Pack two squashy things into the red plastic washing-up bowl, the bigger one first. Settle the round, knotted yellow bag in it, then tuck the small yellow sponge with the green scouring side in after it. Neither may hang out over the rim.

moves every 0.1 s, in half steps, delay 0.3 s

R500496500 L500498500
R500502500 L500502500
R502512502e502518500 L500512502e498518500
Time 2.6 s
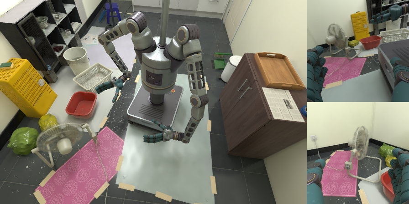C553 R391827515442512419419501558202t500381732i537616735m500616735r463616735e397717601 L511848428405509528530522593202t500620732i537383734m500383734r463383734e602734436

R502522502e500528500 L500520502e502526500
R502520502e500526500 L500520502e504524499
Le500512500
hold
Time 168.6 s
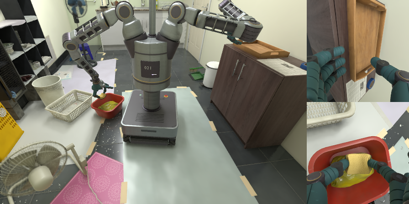C536 R344763652494593536560475576057t500457732i537647719m500542735r463654715e343587566 L707586630570571509570429509079t500555732i537448735m500448734r463448734e653551515

R500566504t500503499i500503498m500495499r500498501e548574496
R502566504502502504500i500507495m500496499r500499500
R500558504i500509494r500502499
R500550502t500503499i500509494m500496499r500505496
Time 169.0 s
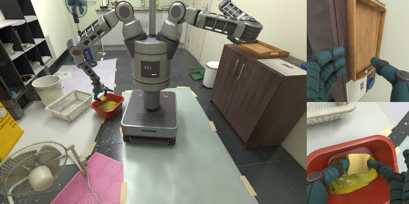C536 R343775653494593536560475576057t500458732i537642723m500542735r463650718e350600568 L707586630570571509570429509079t500555732i537448735m500448734r463448734e653551515

R500540500t500504499m500494499
R502532498t500506499i500499501m500490498r500498501
R502524498t500508498i500491506m500485497r500490507
R502518498t500509498i500489507m500484496
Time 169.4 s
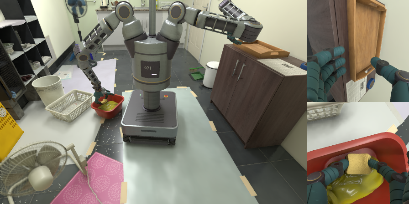C536 R343787654494593537561474575060t500457732i537652717m500545735r463652716e357609573 L707586630570571509570429509079t500555732i537448735m500448734r463448734e653551515

R502512498i500489507r500489507
Ri500489507m500486497r500489507
Rt500505499i500489506m500488498r500489506
Ri500489506m500489498r500489506
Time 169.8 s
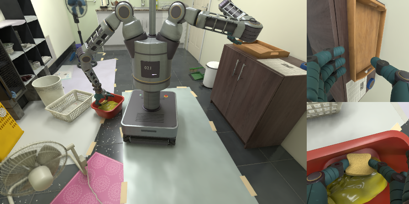C536 R343791654493593537561475575055t500459731i537643723m500543735r463643722e359612575 L707587630570571509570429509079t500555732i537448735m500448734r463448734e653551515

Rt500504499i500492504m500490498
Rt500495500i500503499m500499499r500506497
Rt500481501i500520488m500514500r500522487
Rt500473501i500526483m500522500
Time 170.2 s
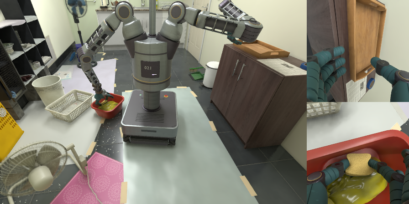C536 R343791654493592538561474575055t500460731i537634728m500543735r463631729e359612574 L707587630570571509570429509079t500555732i537448735m500448734r463448734e653551515

Rt500475500i500524482m500519500r500521485
Rt500479499m500514499r500516487
Rt500485499i500508493m500506500
Rt500489499i500504496m500500499
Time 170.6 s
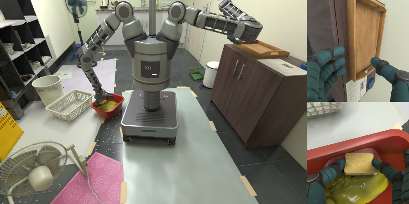C536 R343792654493593537561474575091t500441732i537654716m500561735r463650718e360613574 L707586630570571509570429509079t500555732i537448735m500448734r463448734e653551515

R500496500t500501500m500497500
R500492500t500505500
R500484498t500507500
R498472496
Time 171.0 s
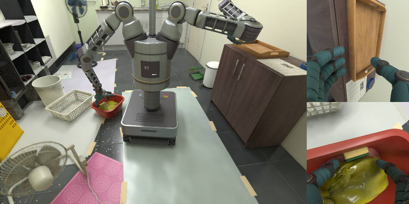C536 R343792654493593537561475575117t500424731i537664707m500569734r463663707e360613574 L707586630570571509570429509079t500555732i537448735m500448734r463448734e653551515

R500462494
R502452494
R502444494500500498500
R502438494
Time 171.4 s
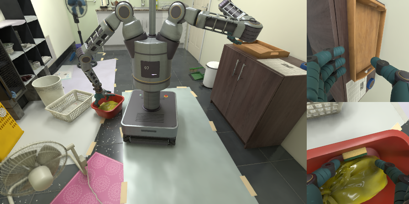C536 R343788654492593536561476575109t500430731i537664706m500567734r463664707e357609569 L707586630570571509570429509079t500555732i537448735m500448734r463448734e653551515

R500430494500500498500
R500420492e464438468
R502410494500500498500
R502406496
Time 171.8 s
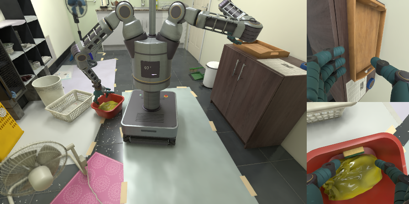C536 R343773652492593536561476576108t500430731i537664706m500567734r463664707e352601560 L707586630570571509570429509079t500555732i537448735m500448734r463448734e653551515

R502408496
R500420498
R500438498
R500466500
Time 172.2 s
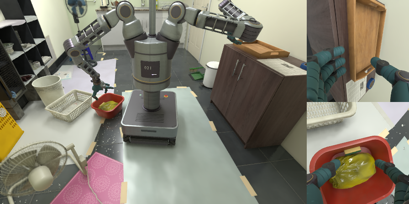C536 R344756651491593536561477576108t500430731i537664706m500567734r463664707e345587552 L707586630570571509570429509079t500555732i537448735m500448734r463448734e653551515

hold
hold
hold
Rt500500501i500500501m500501500
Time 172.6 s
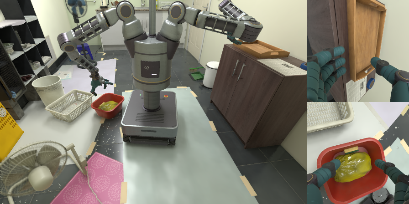C536 R344745650492593536561476576108t500430731i537664706m500567734r463664707e342580550 L707586630570571509570429509079t500555732i537448735m500448734r463448734e653551515

Rt500492503i500493507m500509502r500493506
Rt500475504i500477517m500522503r500478516
Rt500462503i500464524m500540502r500462524
Rt500459498i500460521m500540498r500466520
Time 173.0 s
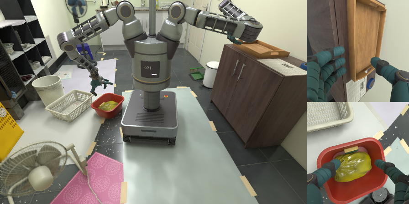C536 R344746650493593536561476575111t500429732i537664707m500568735r463663708e342580550 L707586630570571509570429509079t500555732i537448735m500448734r463448734e653551515

Rt500472497i500472513m500528497r500473513
Rt500485497i500485506m500513497
Rt500493498r500492503
Rr500497501
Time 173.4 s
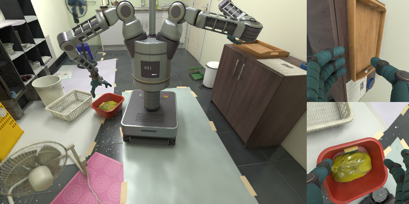C536 R344746650493593536561476575197t500387734i537621733m500612736r463624732e342580550 L707586630570571509570429509079t500555732i537448735m500448734r463448734e653551515

R502498500t500506499i500496500m500497500r500495500
R506498500500496500500t500512499i500491500m500491500r500490500
R510498498498490500500t500511500i500488500m500488500r500488500
R518500495496484502500t500509500i500489500m500489500r500488500
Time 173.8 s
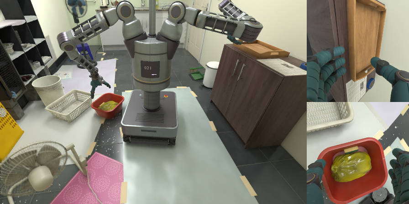C536 R344746650493593536561476575202t500382732i537616735m500616735r463616735e342580550 L707586630570571509570429509079t500555732i537448735m500448734r463448734e653551515

R526500493494476502500t500507500i500489500m500489500r500488500e530542469
R532500492494470504500i500489500m500489500r500488500e540556466
R536500492494466504500t500505500i500489500m500489500r500489500
R538500492492464504500t500506500i500489500m500489500r500488500
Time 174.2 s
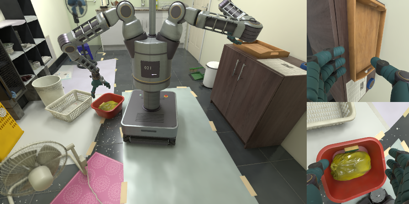C536 R347746649489594532552478583177t500396732i537601735m500601735r463600735e346585546 L707586630570571509570429509079t500555732i537448735m500448734r463448734e653551515

R538500492492464506500t500507500i500489500m500489500r500488500
R540502492492464506500t500508499i500489500m500489500r500488500
R539502490492464504500t500509499i500489500m500489500r500488500e531548514
R537500490492464504500t500509499i500489500m500489500r500488500e512530533
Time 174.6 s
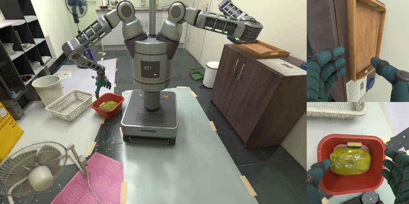C536 R354746647481595524532483593160t500401733i537589735m500589735r463588735e355598541 L707586630570571509570429509079t500555732i537448735m500448734r463448734e653551515

R536500492492466506500t500510500i500489500m500489500r500488500e502522544
R538502492492466504500t500510500i500488500m500488500r500488500e499522552
R539502490490464504500t500511500i500488500m500488500r500488500e499520556
R537502490490464504500t500511500i500488500m500488500r500488500e497518560
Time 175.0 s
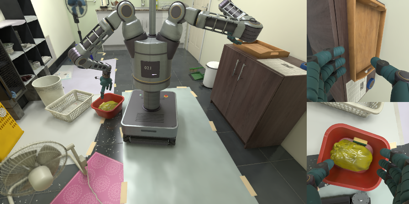C536 R361746644473596512506489599137t500411732i537576735m500576735r463573735e360605545 L707586630570571509570429509079t500555732i537448735m500448734r463448734e653551515

R536502492490466504500t500511500i500488500m500488500r500488500e497518564
R536502492490466502500t500511500i500488500m500488500r500488500e499516564
R536500492490464502500t500511500i500488500m500488500r500495500e499514564
R535502490490464502500t500512500i500495500m500495500r500495500e501512564
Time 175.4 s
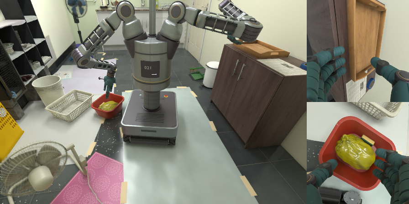C536 R369747641469595499479494598111t500423732i537562735m500562735r463559735e360609556 L707587630570571509570429509079t500555732i537448735m500448734r463448734e653551515

R535504490490466502500t500512500i500495500m500495500r500496500e501512560
R532506494494470504500t500512500e501508556
R532508496498474504500t500512500e502506550
R530512497500476504500t500502500i500497500m500497500r500498500e500502542
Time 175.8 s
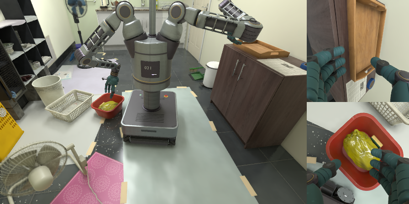C536 R377748639469594485454499589087t500435732i537551735m500551735r463551735e360612567 L707587630570571509570429509079t500555732i537448735m500448734r463448734e653551515

R530516497504480504500t500508499i500494499m500494499r500495499e500502538
R530518499506482504500t500504500i500499500m500499500r500500499e500502536
R528518499508482506500t500507499i500498499m500498499r500498499e502500534
R528518501508484506500t500501500i500503500m500503500r500503500e502502534
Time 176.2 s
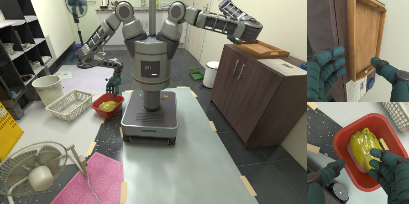C536 R383750638470593479437497578074t500445732i537548735m500548735r463547735e360613576 L707587630570571509570429509079t500555732i537448735m500448734r463448734e653551515

R528520499508484504500i500502500r500502501e504502534
R528520499508484504500e504504534
R528518501508482504500e506502536
R530518499508482504500e508504536
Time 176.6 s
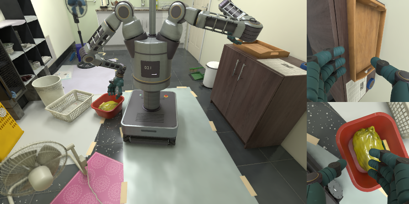C536 R390755638467592480428489569068t500450731i537546734m500546734r463546734e361614584 L707587630570571509570429509079t500555732i537448735m500448734r463448734e653551515

R528518501508484506500e510504539 L498496500
R526518499508484506500e510504539
R524516499508486504500e510502539
R520512501506488502500e509502530
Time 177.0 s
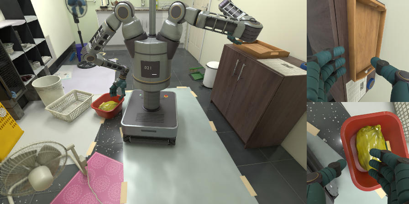C536 R396759638465592481420482557070t500450731i537547734m500548734r463548735e364615592 L707587630570571509570429509079t500555732i537448735m500448734r463448734e653551515

R516508501504490502500e509504520
R510504500e506504510
hold
hold
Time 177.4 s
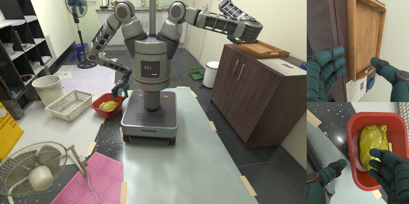C536 R401763638463591482416475548070t500450731i537547734m500548734r463548735e366616598 L707587631570571509570429509079t500555732i537448735m500448734r463448734e653551515

Rr500499500
R498502498t500505500i500494500m500494500r500493500e498496510
R496508498t500511500i500489500m500489500r500488500e497492520
R494514496t500511500i500489500m500488500r500488500e499492522
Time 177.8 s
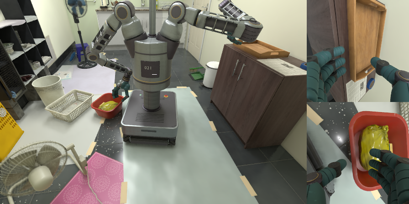C536 R402763638463591482415475547070t500449731i537547734m500548734r463548735e366616599 L707587631570571509570429509079t500555732i537448735m500448734r463448734e653551515

R492520494t500504500i500495500m500495500r500495500e501494522
R488528491t500504500i500497500m500497500r500497500e503492528
R488532489t500501500i500499500e502490536
R488534489t500506499i500497500m500497500r500496499e504490540
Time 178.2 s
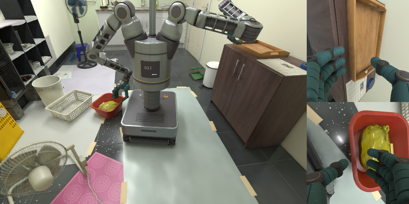C536 R401766637463591482415475547051t500459731i537537734m500537734r463537735e366615603 L707587631570571509570429509079t500555732i537448735m500448734r463448734e653551515

R490534490t500499500i500501500m500501500r500499500e506492542
R490532490t500505499i500498499m500498499r500497499e508492540
R488532489t500500501i500500501m500500501r500501500e510494537
R488532489t500502500i500498500m500498500r500499500e513502519
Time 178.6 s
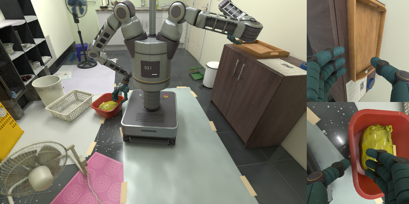C536 R398774635463591482415475547045t500462731i537535734m500535734r463534734e368614612 L707587631570571509570429509079t500555732i537448735m500448734r463448734e653551515

R488532489t500505499i500497500m500497500r500498500e512510501
R490532490t500500501i500500499m500501500r500501501e512512495
R490530492500500498500i500498500m500498500r500498500e512508507
R490524494t500497501i500493500m500493500r500493500e512506511
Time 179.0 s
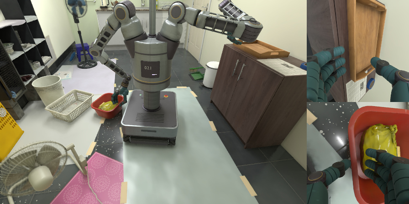C536 R396782632463591481415475547043t500463731i537534734m500534734r463534734e371614616 L707587631570571509570429509079t500555732i537448735m500448734r463448734e653551515

R494518494i500489501m500488500r500488500
R498510496i500489500m500488500r500488500
Ri500488500m500488500r500489500
Rt500508498i500499499m500500499r500499499
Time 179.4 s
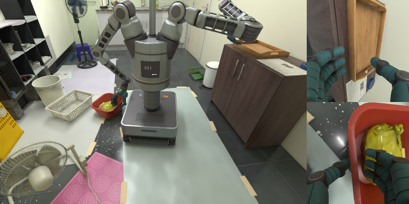C536 R394788631464591481415476547038t500462732i537528734m500528734r463528735e373616617 L707587631570571509570429509079t500555732i537448735m500448734r463448734e653551515

Rt500503500i500499500m500499500r500498500
Rt500505500i500495500m500495500r500495500
Rt500503501i500496501m500496501r500496501
Rt500504500i500495500m500495500r500495500
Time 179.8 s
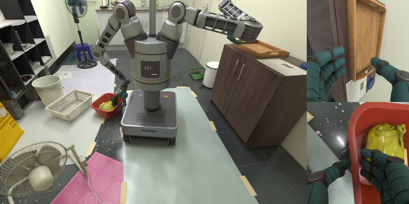C536 R394788631464591481415476547028t500466731i537521734m500521734r463520734e374617617 L707587631570571509570429509079t500555732i537448735m500448734r463448734e653551515

Rt500505500i500495500m500495500r500495500
Rt500505500i500494500m500495500r500494500
Rt500505500i500495500m500495500r500495500
Rt500505500i500495500m500495500r500496500
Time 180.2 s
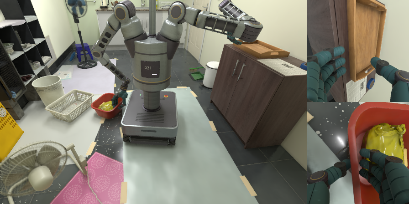C536 R394788631464591481415476546020t500468732i537517735m500516735r463516735e374617617 L707587631570571509570429509079t500555732i537448735m500448734r463448734e653551515

Rt500505500r500499500
Rt500505500
Rt500505500r500500499
Rt500505500
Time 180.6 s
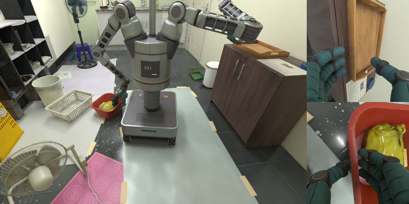C536 R394788631464591481415476546007t500475732i537510735m500510735r463511735e374617617 L707587631570571509570429509079t500555732i537448735m500448734r463448734e653551515

Rt500505500
Rt500505500
Rt500501500i500499500
Rt500507497i500495498m500494498r500494498
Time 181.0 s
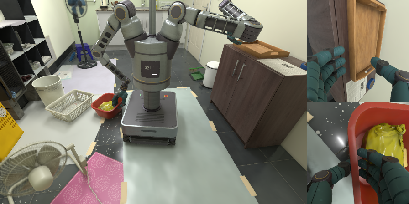C536 R394788631464591481415476546002t500480732i537509735m500510735r463512735e374617617 L707587631570571509570429509079t500555732i537448735m500448734r463448734e653551515

Rt500515493i500491496m500490496r500490496
R498498498t500520490i500489495m500487494r500487495
R498498490r500489495
R497498480500498498500t500520491i500490496m500488495r500488495
R494496462500494498500
R491496445500492498500r500490496e481494473
R489498429500490498500i500488495e481488487
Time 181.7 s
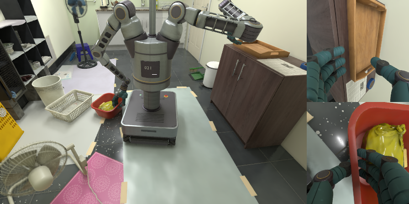C536 R394789629464591482415476546000t500483731i537507734m500508734r463509734e373617616 L707587631570571509570429509079t500555732i537448735m500448734r463448734e653551515

R488496419498488498500i500485494r500493497e481486487
R486496415498486498500e475490469
R486496417498484498500e474494453
R486496415498484498500e475494447
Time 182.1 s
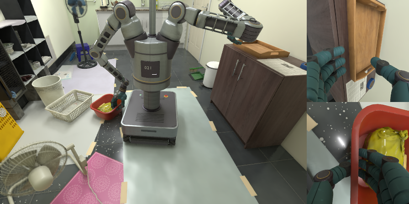C536 R392788615464591480413475542000t500483731i537510735m500508734r463507733e369615612 L707587631570571509570429509079t500555732i537448735m500448734r463448734e653551515

R488496417498484498500e477492447
R488498417498486498500e479492445
R488498417498486498500e481492445
R486496417498484498500e481490443
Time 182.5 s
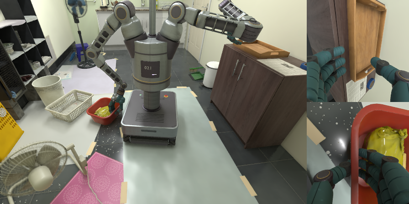C536 R389788600466591478410475534000t500483731i537510735m500508734r463507733e365614601 L707586630570571509570429509079t500555732i537448735m500448734r463448734e653551515

R486496417498486498500e481490443
R488496421500486498500t500519491i500484493r500494498e483490443
R490496425500486498500
R491496435498488498500e489490437
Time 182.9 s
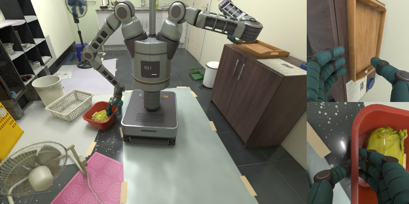C536 R386788582468591474407475526000t500483731i537510735m500508734r463507733e361613589 L707587630570571509570429509079t500555732i537448735m500448734r463448734e653551515

R492496450498490498500
R495496472
hold
hold
